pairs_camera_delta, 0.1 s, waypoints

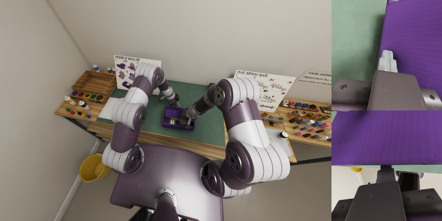R 109 65 778, -31 36 88, 93 29 21, 0. L 94 -33 860, 47 53 71, -14 83 -54, 0. Base. Camera 1683, 0 -53 -85

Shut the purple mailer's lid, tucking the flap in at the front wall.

R: position x=-1 y=+17 z=+14 rotation rx=-0.5 ry=+0.7 rz=-0.2 grip=+1 | L: position x=-1 y=+11 z=+4 rotation rx=-0.4 ry=-0.1 rz=+0.1 grip=+1 | base forward=+0 left=+0 turn_left=+0.0
